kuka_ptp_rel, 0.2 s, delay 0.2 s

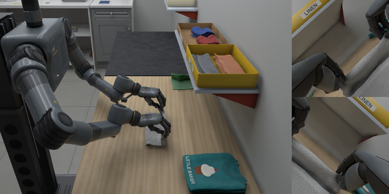R joints 41 65 -85 114 -27 -58 111, 566 -155 62, 50 -1 -86, 86 6 50, 0, tips 18 44 120, 25 61 125, 6 61 125, -13 53 121. L joints 11 24 -49 106 -34 -54 62, 563 35 65, 49 0 -87, -86 16 -49, 0, tips 16 -50 119, 24 -54 124, 6 -56 125, -13 -50 121. Torso joints 681. Base. Camera 477 -1061 782, 1 86 -51, 100 -1 0

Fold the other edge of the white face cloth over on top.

R: PTP_REL {A1 -2.66, A2 -1.27, A3 -0.76, A4 -1.25, A5 -6.50, A6 -2.88, A7 2.57}
L: PTP_REL {A1 -3.63, A2 0.33, A3 -0.51, A4 -1.20, A5 -10.36, A6 2.50, A7 7.04}
L: SET_middle({middle_x 0.0, middle_y 1.0, middle_z 0.7})
